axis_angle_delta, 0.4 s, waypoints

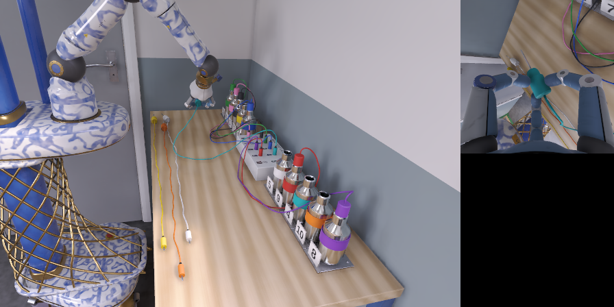R 502 109 162, -4 66 -75, 5 -75 -66, 26, tips 0 -21 132, 20 10 132, -18 9 131. Base. Camera 319 -1066 559, 25 85 -47, 97 -25 6

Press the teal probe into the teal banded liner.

position: 3.9 -13.1 5.3; rotation: -0.12 0.79 0.60 0.2; gripper: 1.1; thumb: 0.0 0.5 -0.4; index: -1.1 -0.5 -0.6; middle: 1.0 -0.3 -0.5
base: 0.0 0.0 0.0
